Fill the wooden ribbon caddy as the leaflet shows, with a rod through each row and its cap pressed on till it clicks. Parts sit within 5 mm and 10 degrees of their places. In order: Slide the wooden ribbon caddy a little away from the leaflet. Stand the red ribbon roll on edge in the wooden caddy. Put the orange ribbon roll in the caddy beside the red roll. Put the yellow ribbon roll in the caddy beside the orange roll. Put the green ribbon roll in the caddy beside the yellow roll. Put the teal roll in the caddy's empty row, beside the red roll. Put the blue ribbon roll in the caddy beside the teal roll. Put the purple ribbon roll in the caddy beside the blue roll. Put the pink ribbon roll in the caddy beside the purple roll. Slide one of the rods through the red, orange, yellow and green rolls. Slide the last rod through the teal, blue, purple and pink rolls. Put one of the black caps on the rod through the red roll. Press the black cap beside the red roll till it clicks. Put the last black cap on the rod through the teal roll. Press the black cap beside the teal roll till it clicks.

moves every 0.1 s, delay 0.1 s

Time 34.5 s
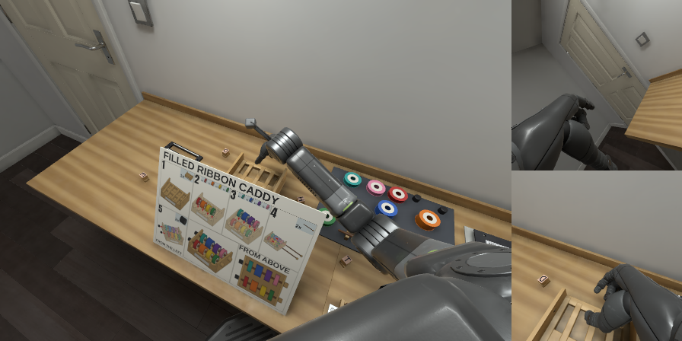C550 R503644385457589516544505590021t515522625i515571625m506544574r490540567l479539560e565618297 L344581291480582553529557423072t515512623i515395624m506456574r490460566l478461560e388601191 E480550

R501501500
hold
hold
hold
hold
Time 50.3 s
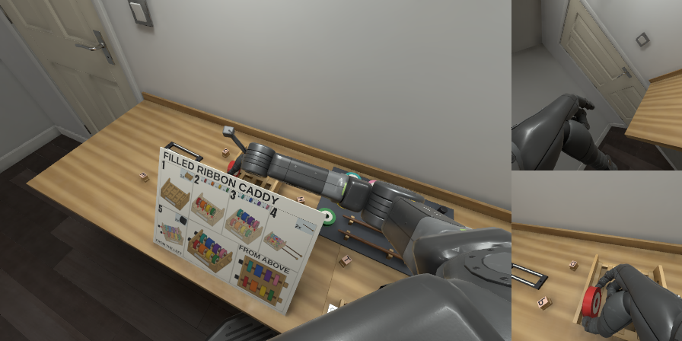C550 R483643373443581512547520586034t515512624i515577625m507545563r490543556l478542551e571603312 L344581291480582553529557423072t515512623i515395624m506456574r490460566l478461560e388601191 E480550

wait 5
R501503500501500500500
R501506501502500499500
R501509501502500499500
R501507501503500499500
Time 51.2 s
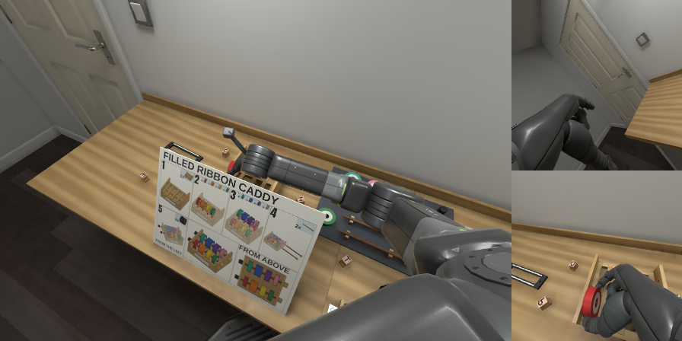C550 R483645373443581513547519586034t515512624i515577625m507545563r490543556l478542551e570604312 L344581291480582553529557423072t515512623i515395624m506456574r490460566l478461560e388601191 E480550

R499505501
R497502502
R497502502
R500504501501500501500
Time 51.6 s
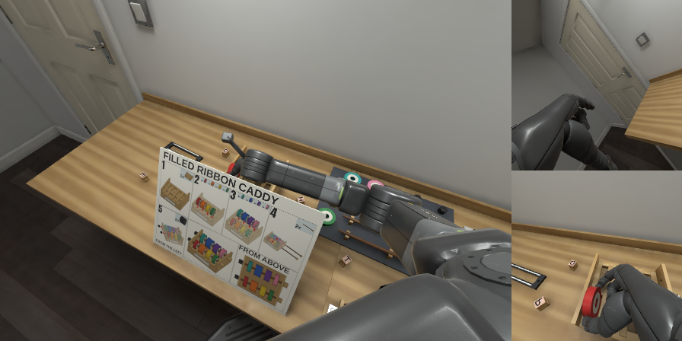C550 R482647374444581515547517587034t515512624i515577625m507545563r490543556l478542551e569605311 L344581291480582553529557423072t515512623i515395624m506456574r490460566l478461560e388601191 E480550

R504506499507499503500
R507507497514499506500
R507507495518499509500e519512480
R506506494518499509500
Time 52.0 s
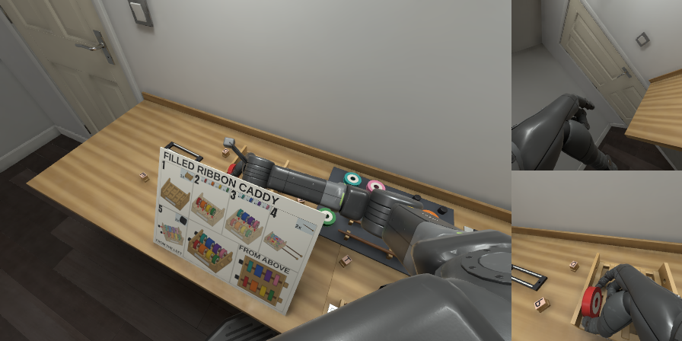C550 R483649373440577523546509588034t515512624i515577625m507545563r490543556l478542551e574608306 L344581291480582553529557423072t515512623i515395624m506456574r490460566l478461560e388601191 E480550

R504503496513499506500
R502501498506499503500
hold
hold
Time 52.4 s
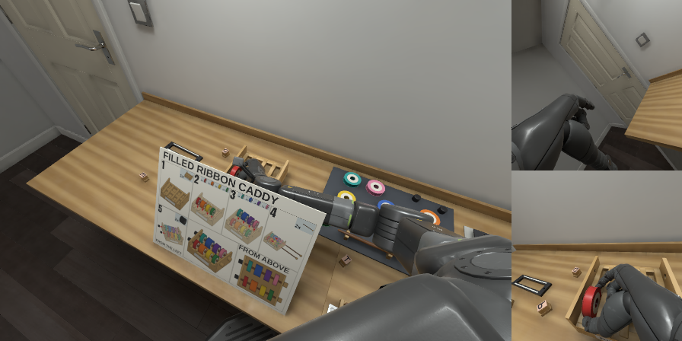C550 R484650373435568533544500590034t515512624i515577625m507545563r490543556l478542551e576610303 L344581291480582553529557423072t515512623i515395624m506456574r490460566l478461560e387601191 E480550

R501500500
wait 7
Rt501514498i501487498
Rt500506500i500495500
Rt500499500i500501500
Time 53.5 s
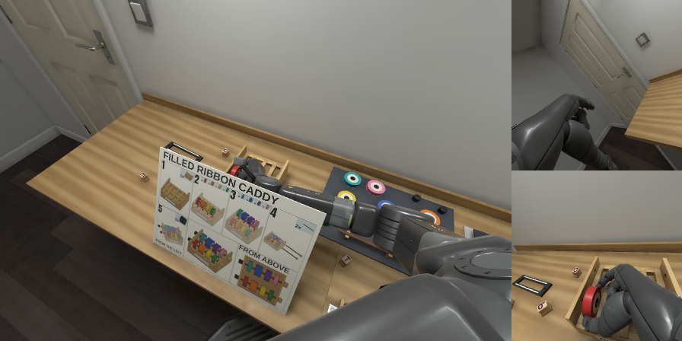C550 R484650372434568532544500590035t515511624i515578625m507545563r490543556l478542551e576610303 L344581291480582553529557423072t515512623i515395624m506456574r490460566l478461560e388601191 E480550

Rt500499500i500501500
Rt500499500i500501500
Rt500498500i500501500
Rt500496500i500505500m500500501
Ri500506500m500499505r500500503l500500503
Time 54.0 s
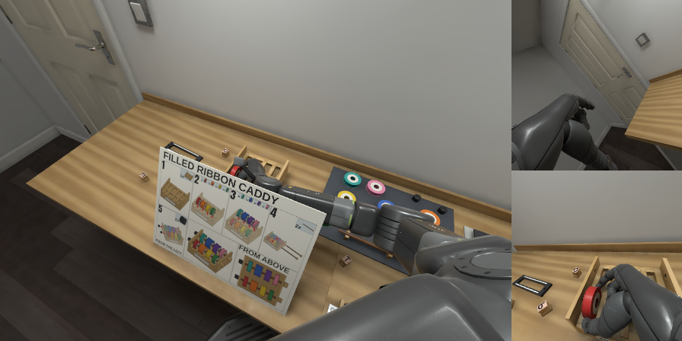C550 R484650372434568532544500590039t515509624i515580625m507545563r490543556l478542551e576610303 L344581291480582553529557423072t515512623i515395624m506456574r490460566l478461560e388601191 E480550

Rt500499500m500500506r500498506l501498505
Ri500502500m500500506r500499504l500499503
Rt500501500m500500506r500498505l501498504
hold
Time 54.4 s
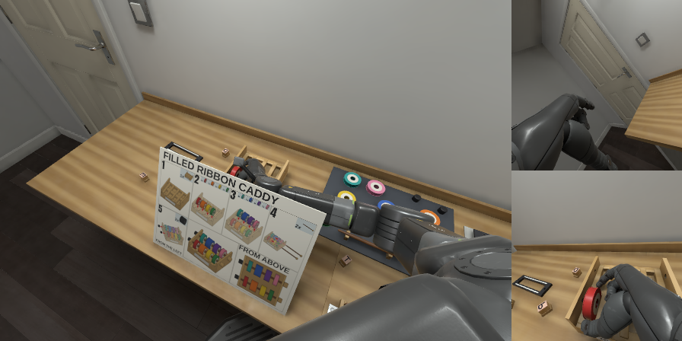C550 R484650372434568532544500590043t515507624i515586625m507544570r490542561l478540555e576610303 L344581291480582553529557423072t515512623i515395624m506456574r490460566l478461560e388601191 E480550

R501498500m500499503r500498503l501499503
R502488501495500502500r500500502
R504476502489500504500r500500502l500500502
R517465502482500501500
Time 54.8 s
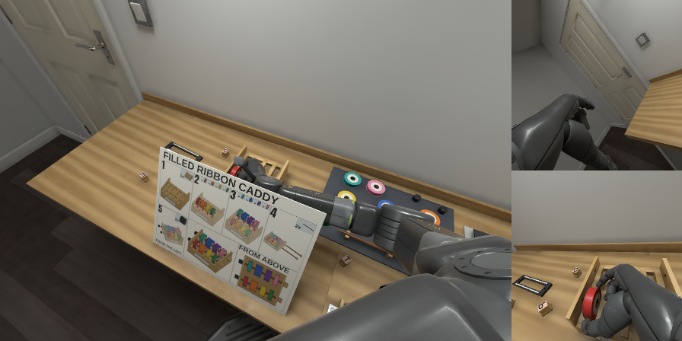C550 R484647372434568530544504590042t515507624i515586625m507543574r490540565l479539559e577608304 L344581291480582553529557423072t515512623i515395624m506456574r490460566l478461560e388601191 E480550

R533464500477499493500t500499500i500502500e525462524
R551471497477498487500e532457521
R563481495478499483500i500501500e535459513
R571490492481500482500e536465503
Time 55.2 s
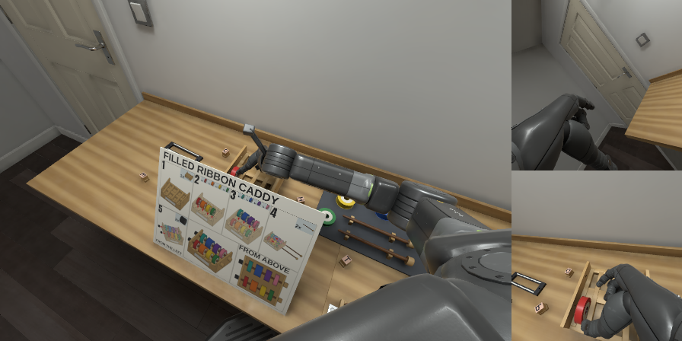C550 R500636371442581507546525585044t515507624i515587625m507543574r490540566l478539560e588595311 L344581291480582553528557423072t515512623i515395624m506456574r490460566l478461560e388601191 E480550

R574493491483502482500e535468498
R575496489485503482500
R574497488487503482500
R573498487488504482500
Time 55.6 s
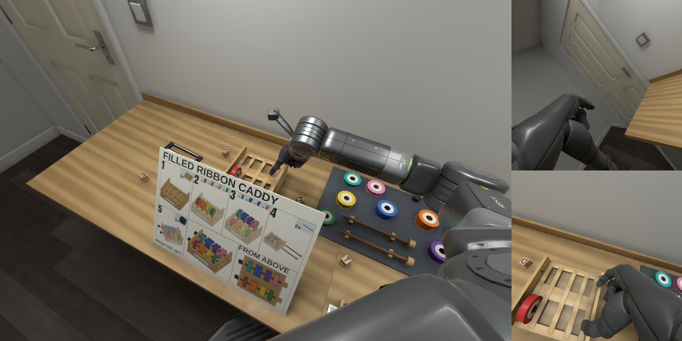C550 R524634367459591493554530579044t515507624i515587625m507543574r490540566l478539560e600583309 L344581291480582553529557423072t515512623i515395624m506456574r490460566l478461560e387601191 E480550

R574499486488504482500
R573500484488505483500
R572501484489505483500
R571501482489506483500
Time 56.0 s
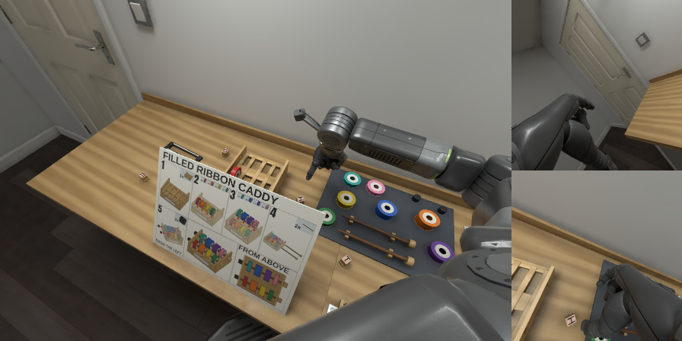C550 R556634361482596480566527570044t515507624i515587625m507543574r490540566l478539560e610575304 L344581291480582553528557423072t515512623i515395624m506456574r490460566l478461560e387601191 E480550

R570502481489506483500
R571502480489506483500
R570504480490505484500
R569504479490505484500
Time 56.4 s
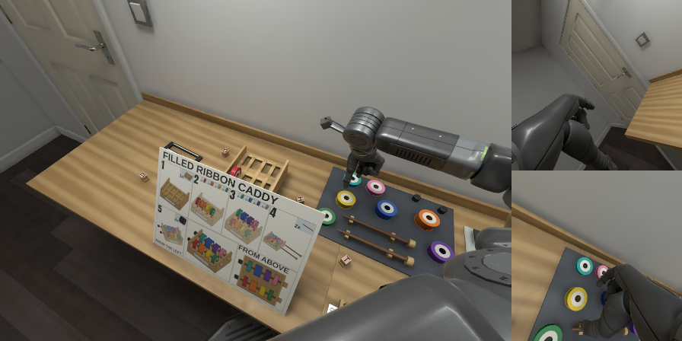C550 R579635354498595469575522563044t515507624i515587625m507543574r490540566l478539560e618567297 L344581291480582553528557423072t515512623i515395624m506456574r490460566l478461560e387601191 E480550

R569506478490505484500
R568508478490505483500
R569510477489505483500
R566514477489504483500
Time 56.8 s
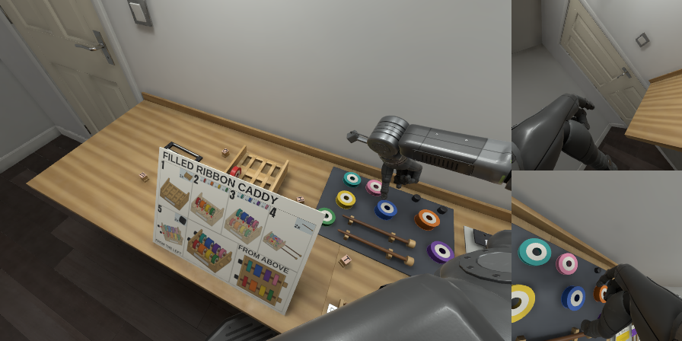C550 R606638345515589457582513555044t515507624i515587625m507543574r490540566l478539560e622562292 L344581291480582553528557423072t515512623i515395624m506456574r490460566l478461560e387601191 E480550

R564518478489503483500
R551522482490501484500
R536524488491501486500
R518519494494500491500
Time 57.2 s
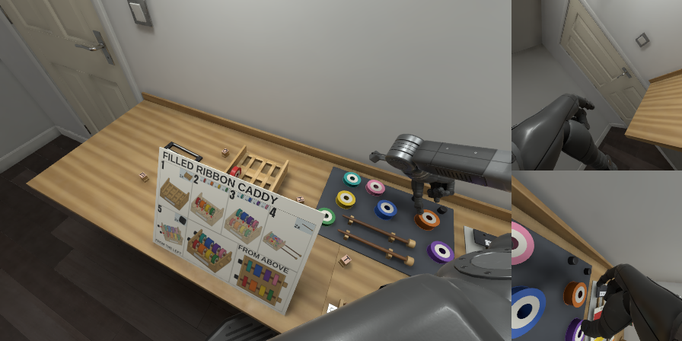C550 R629644337530577444586503551044t515507624i515587625m507543574r490540566l478539560e622564292 L344581291480582553528557423072t515512623i515395624m506456574r490460566l478461560e387601191 E480550

R507510498
hold
hold
hold
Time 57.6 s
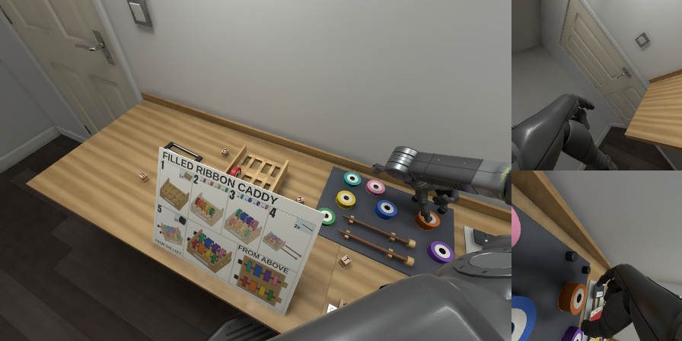C550 R632648336535573441586500551044t515507624i515587625m507543574r490540566l478539560e621566292 L344581291480582553528557423072t515512623i515395624m506456574r490460566l478461560e387601191 E480550

hold
hold
R498499501
hold
hold
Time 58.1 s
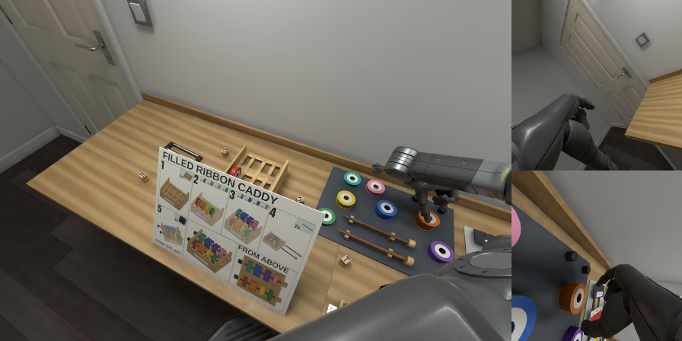C550 R632648336535573441586500551044t515507624i515587625m507543574r490540566l478539560e621566292 L344581291480582553528557423072t515512623i515395624m506456574r490460566l478461560e387601191 E480550

hold
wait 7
R499508501e497503504
R499517502
R499522502
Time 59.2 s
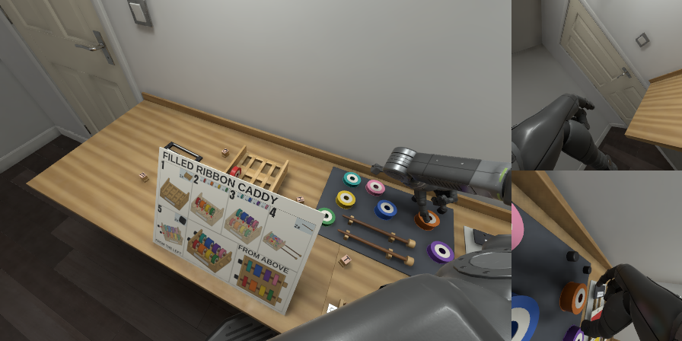C550 R632652336535573441586500551044t515507624i515587625m507543574r490540566l478539560e620568294 L344581291480582553528557423072t515512623i515395624m506456574r490460566l478461560e387601191 E480550

R499522501
R499518500
R499513500t500502500i500497500
R500507501t500505500i500495500
